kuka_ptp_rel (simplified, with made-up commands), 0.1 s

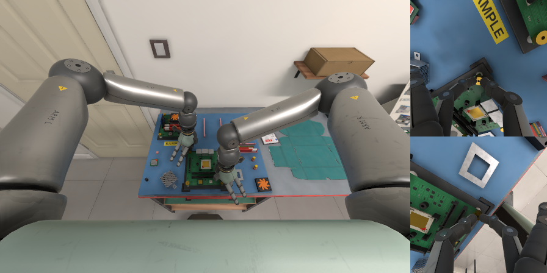R joints 90 20 -116 124 -69 -10 -26, 328 -85 63, -7 -4 -100, -78 -62 7, 3, tips 0 -12 145, 23 103 129, 0 8 146, -23 102 129. L joints 95 14 -121 92 -65 8 -50, 495 87 61, -8 7 -99, 80 -59 -11, 5, tips 0 12 145, 23 -102 130, 0 -11 147, -23 -103 129. Torso joints 778. Base. Head 0 54. Camera 127 0 695, 58 0 -81, 0 -100 0

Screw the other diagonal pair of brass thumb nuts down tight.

R: PTP_REL {A1 -1.12, A2 1.59, A3 1.22, A4 0.19, A5 -0.28, A6 -0.50, A7 11.05}
R: GRIP(7.8)
L: PTP_REL {A1 1.28, A2 -1.18, A3 -1.80, A4 0.95, A5 1.31, A6 -0.36, A7 -10.59}
L: GRIP(5.8)
